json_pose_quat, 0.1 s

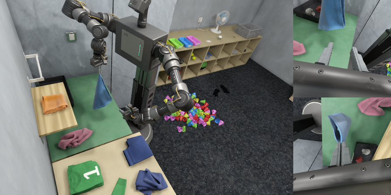R 400 -38 1245, 0 0 -100, 100 0 0, 1. L 381 199 1038, -19 -89 -42, -98 21 0, 43. Base. Camera 1062 803 2058, -61 -39 -69, -64 75 15
{"right": {"position": [0.400, -0.038, 1.245], "rotation": [0.001, 0.708, 0.706, 0.001], "gripper": 0.001}, "left": {"position": [0.381, 0.199, 1.038], "rotation": [0.418, 0.529, -0.656, 0.339], "gripper": 0.043}, "base": [0.000, 0.000, 0.000]}

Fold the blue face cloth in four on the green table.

{"right": {"gripper": 0.000}}
